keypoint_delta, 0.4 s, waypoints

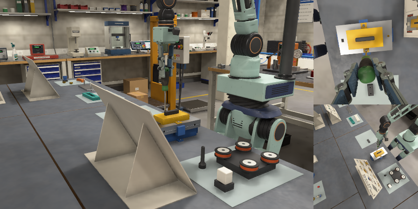R 38 171 1177, 0 100 0, -75 1 -67, 31. Base. Camera 442, 0 26 97, 100 0 0

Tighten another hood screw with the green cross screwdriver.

R502500501472500484529500517 B500500500
